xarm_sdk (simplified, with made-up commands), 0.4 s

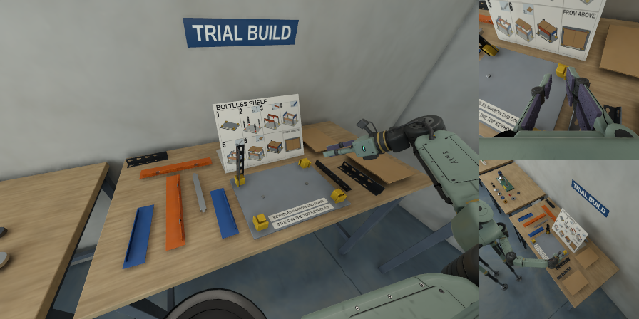R 588 -531 137, 69 32 -65, 35 -93 -9, 26. Base. Head -20 39. Camera 238 -30 506, 73 -26 -63, -34 -94 0
arm.set_servo_cartesian([588.3, -530.7, 137.0, -172.5, -49.0, 14.9])
arm.set_gripper_position(184)
base.move(0.0, 0.0, 0.0)
head.move(-19.7, 39.1)

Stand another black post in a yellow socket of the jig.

arm.set_servo_cartesian([587.4, -530.2, 138.3, -172.7, -49.1, 14.9])
base.move(-66.8, 50.7, 0.0)
